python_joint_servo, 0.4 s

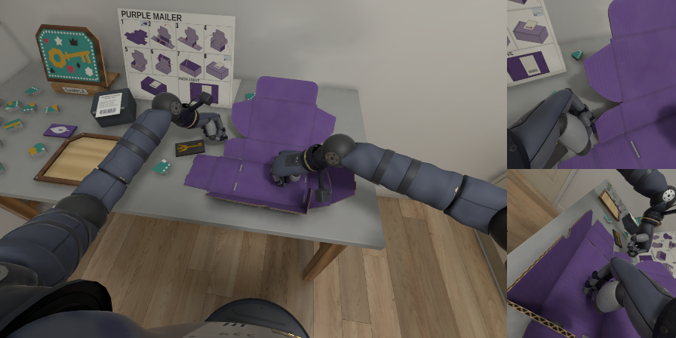R joints 62 30 -86 93 75 -44 -32, 506 -2 16, 17 0 -99, 4 100 1, 0, tips 15 52 115, 23 44 122, 4 49 125, -10 42 59, -22 41 53. L joints 34 31 -25 79 57 -67 26, 613 201 36, -18 -51 -84, -98 2 20, 0, tips 21 -44 80, 18 -48 125, 6 -44 74, -10 -40 66, -22 -39 59. Torso joints 701. Base. Camera 121 12 602, 57 11 -81, 19 -98 0
right.servo_j([1.083, 0.520, -1.497, 1.617, 1.311, -0.768, -0.556])
right.gripper.move(0.000)
right.move_thumb(0.015, 0.052, 0.115)
right.move_index(0.023, 0.044, 0.122)
right.move_middle(0.004, 0.049, 0.125)
right.move_ring(-0.010, 0.042, 0.059)
right.move_little(-0.022, 0.041, 0.053)
left.servo_j([0.587, 0.536, -0.437, 1.381, 0.995, -1.169, 0.447])
left.gripper.move(0.000)
left.move_thumb(0.021, -0.044, 0.080)
left.move_index(0.018, -0.048, 0.125)
left.move_middle(0.006, -0.044, 0.074)
left.move_ring(-0.010, -0.040, 0.066)
left.move_little(-0.022, -0.039, 0.059)
torso.move(0.701)
base.move(0.000, 0.000, 0.000)

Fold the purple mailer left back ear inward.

right.servo_j([1.073, 0.517, -1.503, 1.601, 1.308, -0.760, -0.568])
right.gripper.move(0.001)
right.move_thumb(0.012, 0.038, 0.120)
right.move_index(0.028, 0.055, 0.127)
right.move_middle(0.005, 0.053, 0.126)
right.move_ring(-0.010, 0.042, 0.060)
right.move_little(-0.021, 0.041, 0.055)
left.servo_j([0.267, 0.632, -0.343, 1.779, 0.833, -0.895, 0.505])
left.move_thumb(0.021, -0.045, 0.081)
left.move_middle(0.007, -0.043, 0.075)
